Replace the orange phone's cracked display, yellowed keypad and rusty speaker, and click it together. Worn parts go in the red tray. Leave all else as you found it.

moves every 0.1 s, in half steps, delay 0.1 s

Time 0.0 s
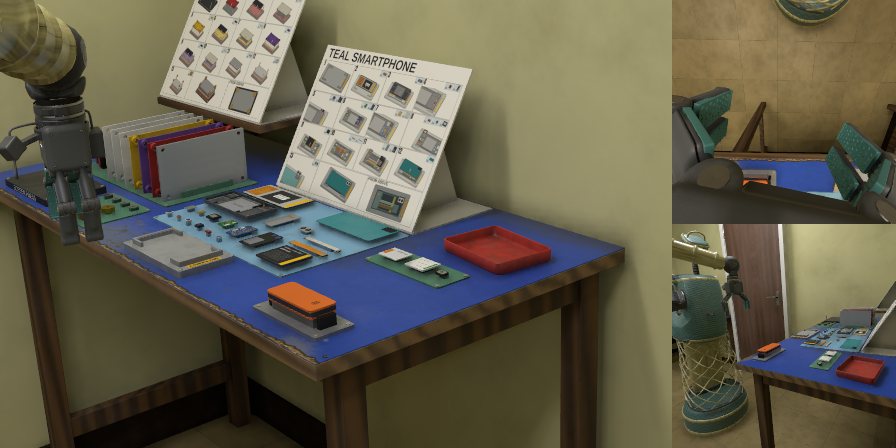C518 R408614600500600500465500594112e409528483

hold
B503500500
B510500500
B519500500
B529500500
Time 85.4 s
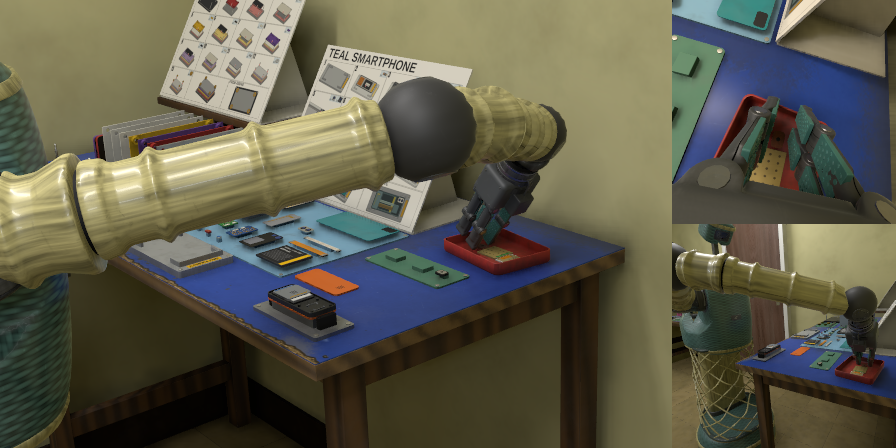C518 R551652684467581549583500556019e520574550

R499498499
R497486500499500499500
R497472500497500497500
R491460492496498496500
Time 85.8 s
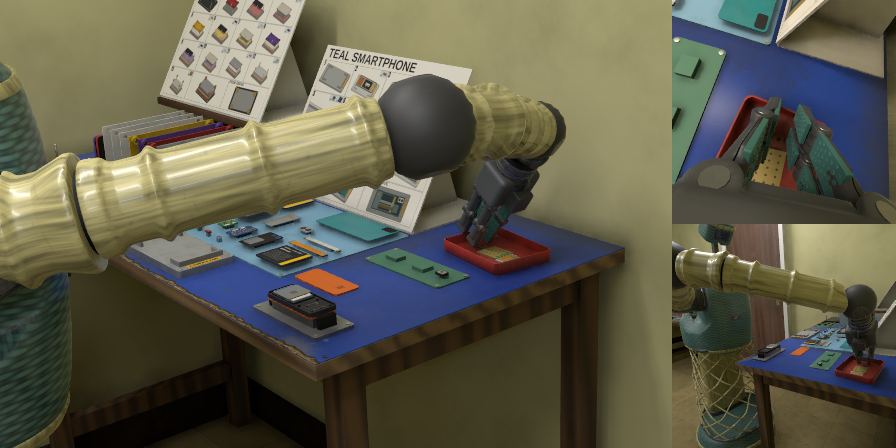C518 R550650684467581548583500556019e520573550

R483456477493498496517
R469466451493498496500
R452482428494498495500e493446430
R443496411493498493500e490446418
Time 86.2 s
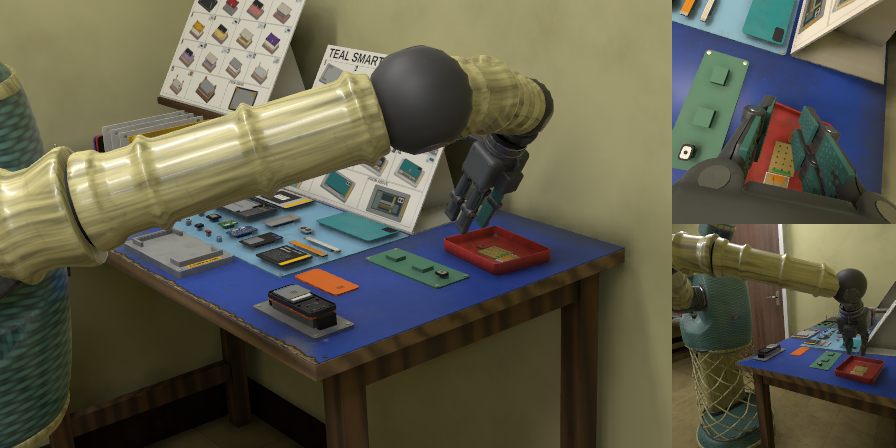C518 R545642676470584544582500557037e519565545

R440500408491498495500e487450419
R444504415491498498500e486460429
R452508425491498498500
R466514451494498497500
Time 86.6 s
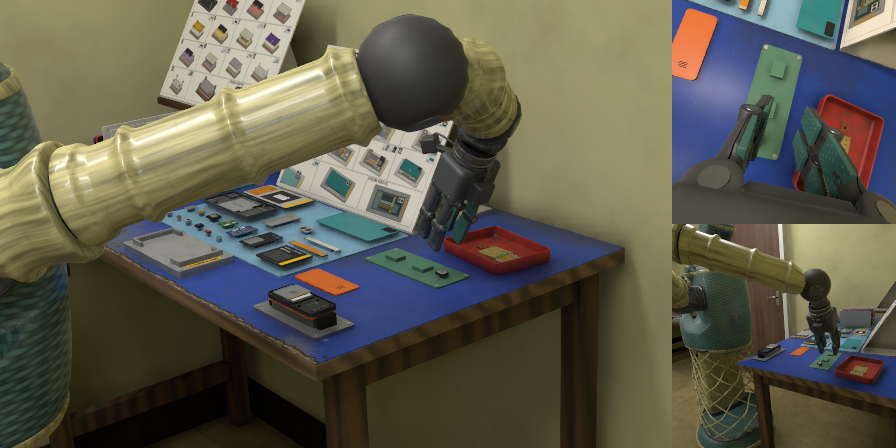C518 R532643656473588539582500558036e515552525

R483516477496498499500
R495514493
R499506499
hold
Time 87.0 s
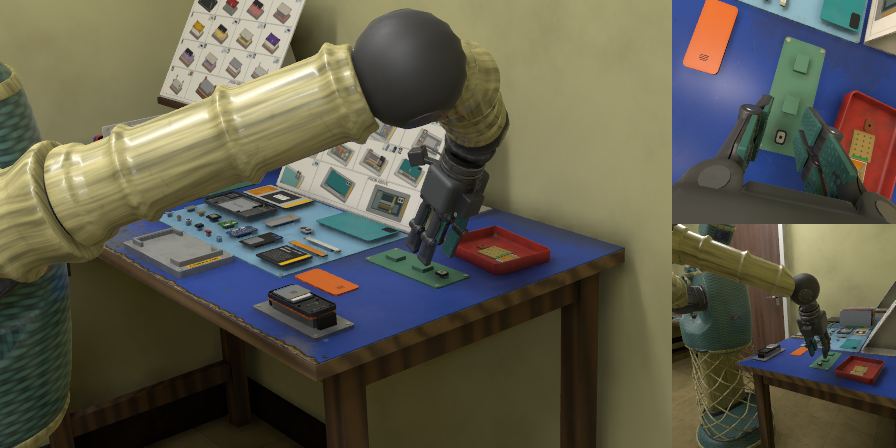C518 R529645653473589537581500558036e515551523

hold
R504508504499500499483
R507518507
R504520504500502500500
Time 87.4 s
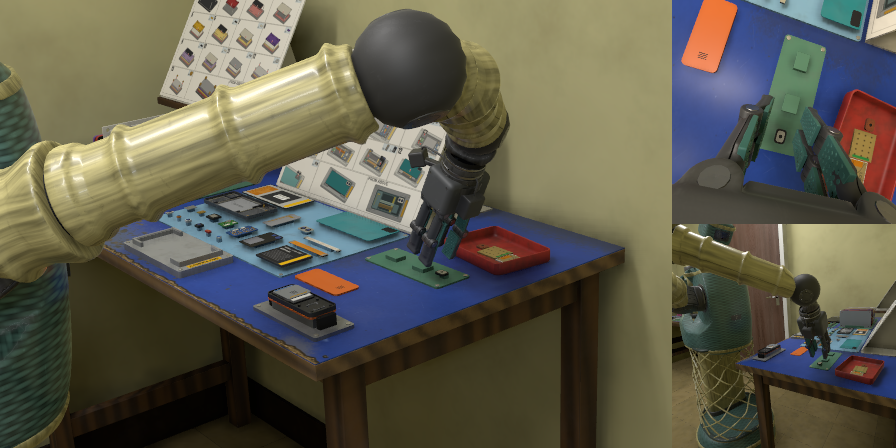C518 R530647653474589537581500558020e515552524

R501518501
R500514500
R499512501
hold
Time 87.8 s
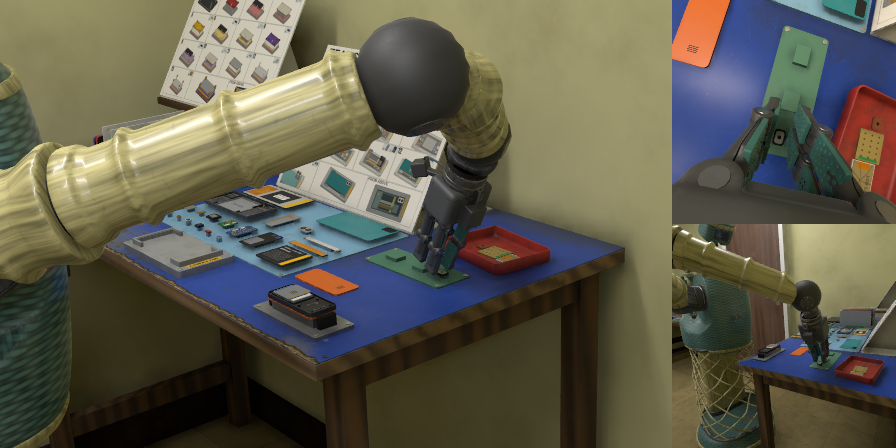C518 R530651654474589537582500558019e516554525

hold
hold
R500500500500500500496
R500500500
hold
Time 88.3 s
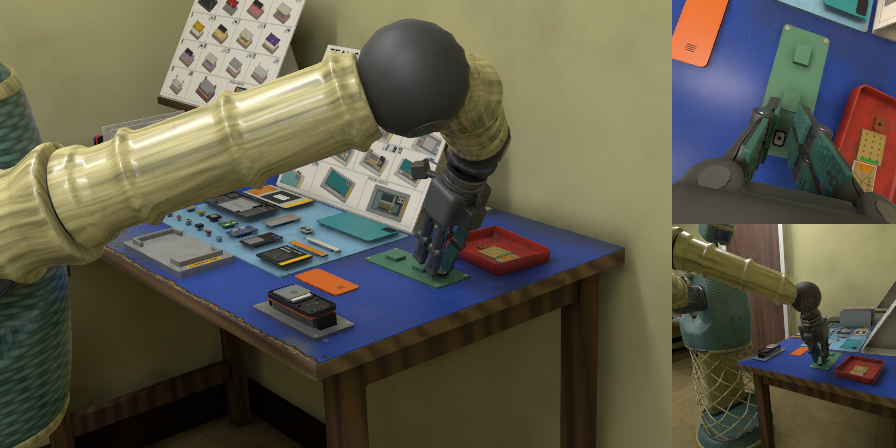C518 R530651654474589537582500558015e516554525

hold
R500500500500500500495
hold
R500500500500500500495
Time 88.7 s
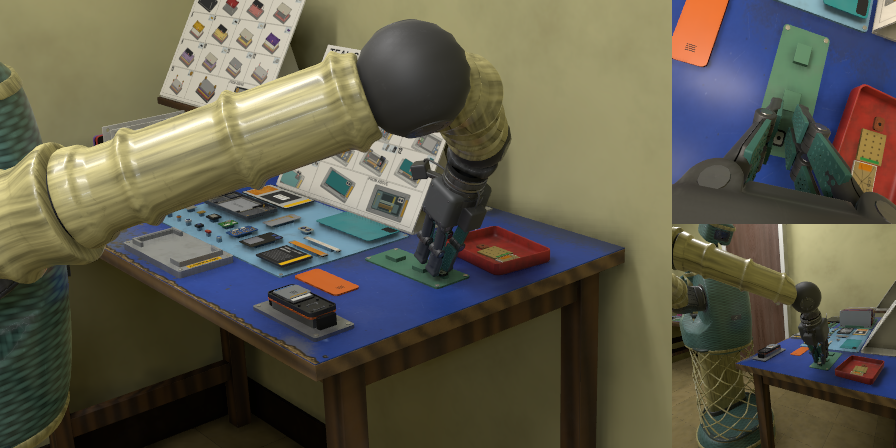C518 R530651653474589537582500558015e516554524

hold
R499494501
R499482501
R493466493503500503500
R481450483504498504500
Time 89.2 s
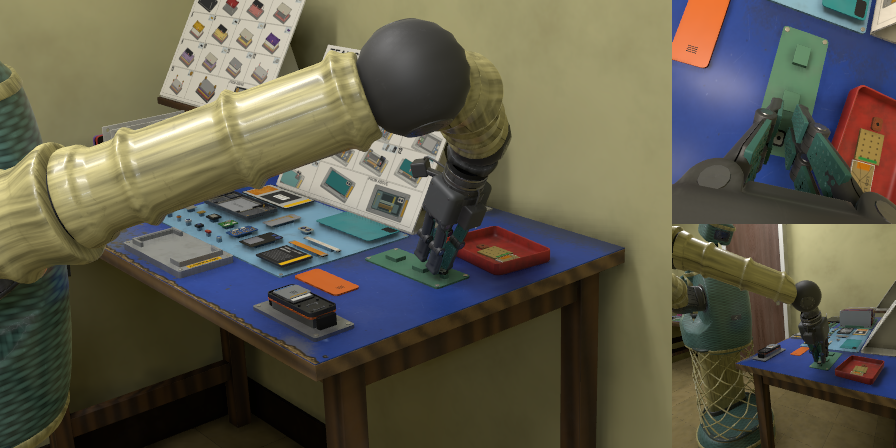C518 R530648654474589537582500558014e515553523

R460452467504498504500e484474448
R436468451504500504500e481474434
R420486439506500505500e480482423
R417496434506498505500
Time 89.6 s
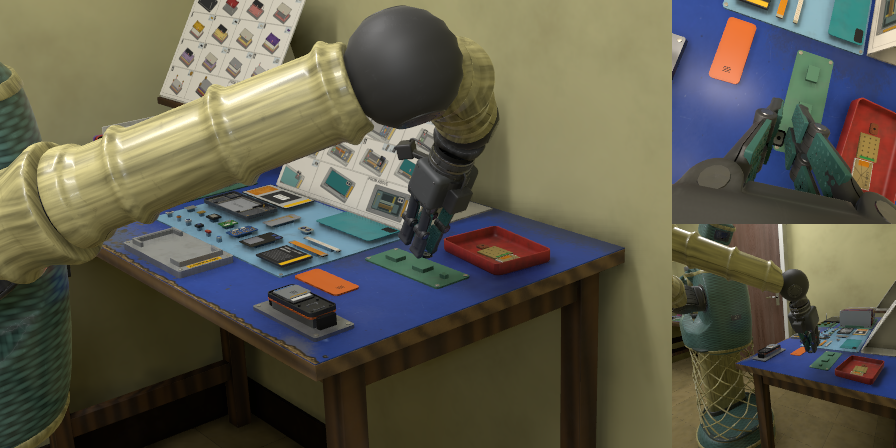C518 R520640645472587541582500558014e511548509

R417498434506498505500
R416500435504498504500
R416500435503498505500
R416500435505498507500e473500428
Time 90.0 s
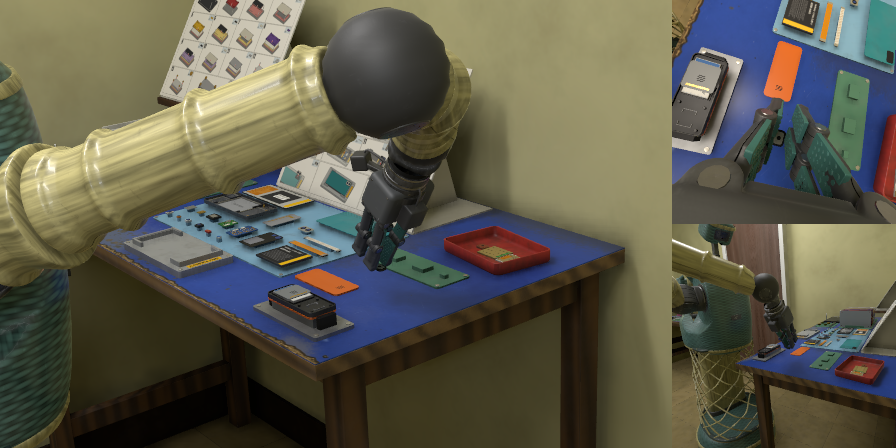C518 R502640631469584544581499558014e506547492

R423502439506500505500e472502429
R427504443504500504500
R445508456503498505500
R469512475502498504500
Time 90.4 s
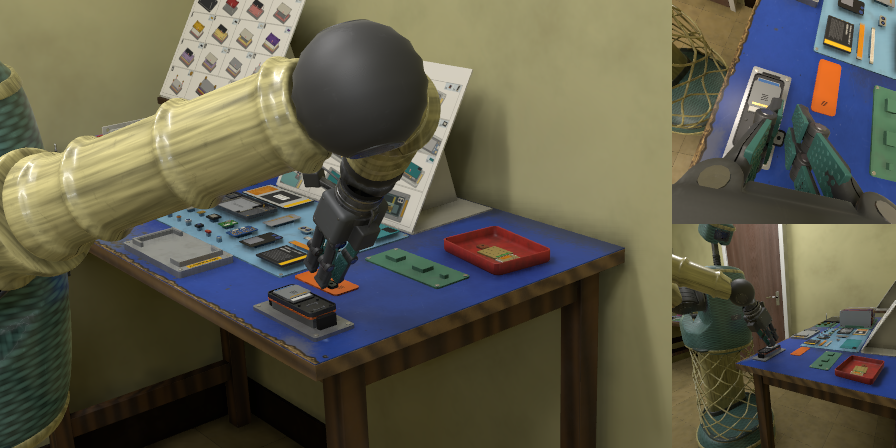C518 R485640619466581548581499558014e500549479

R487514491
R496506499501500501500
R497502500
hold
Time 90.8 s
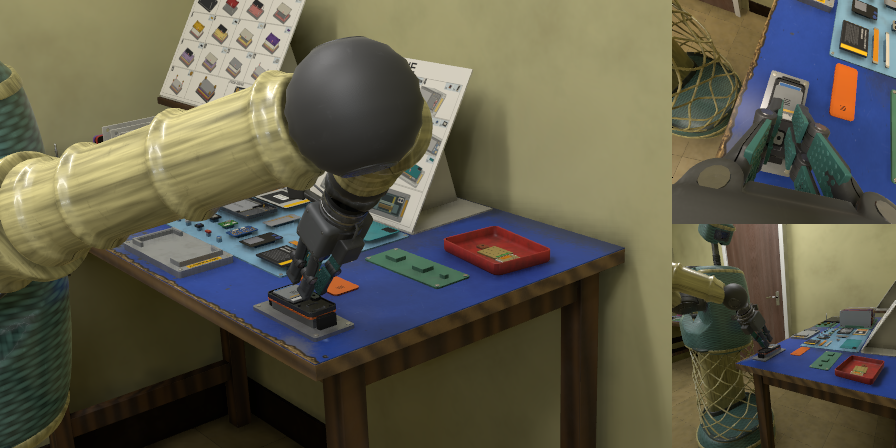C518 R483642617465580549581500559014e500550477

R500500500
R500504500
R500514500
R500518500
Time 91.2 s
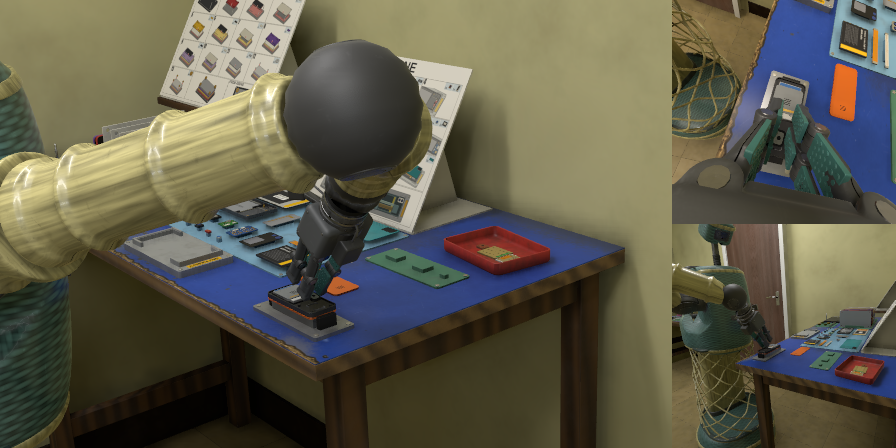C518 R483642616465580549581500559014e500551477

R501512501
R501506499
R504502496
R505502494499500499500
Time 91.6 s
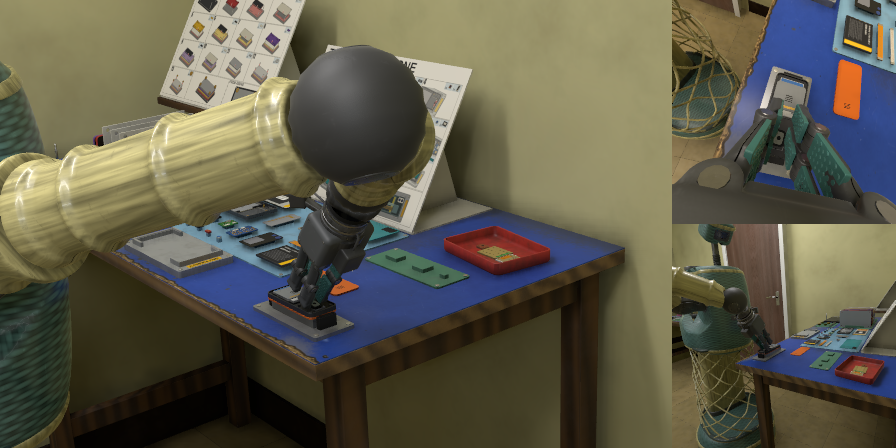C518 R483645616465580549581500559014e501552477

R503502497496500496500
R501502499493500496500
hold
hold
